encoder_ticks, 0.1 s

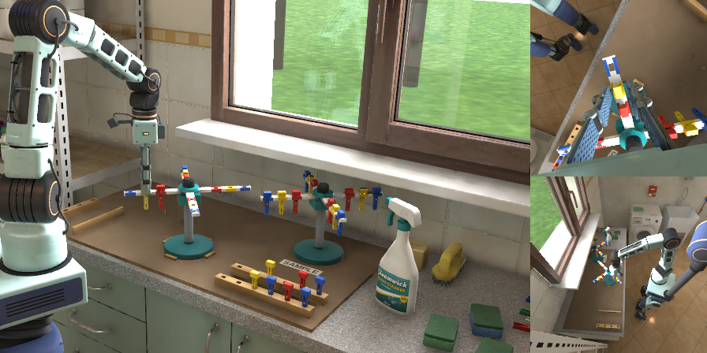R joints -51 10 -27 115 6 57 46, 388 176 1111, -1 0 -100, 43 90 0, 30. Torso joints 430. Base. Camera -347 -1251 1695, 59 74 -33, 79 -61 4
1471,2160,1738,3352,2114,2697,2572,30,430,0,0,2048

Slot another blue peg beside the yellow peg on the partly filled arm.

1471,2158,1739,3353,2113,2697,2571,32,430,0,0,2048
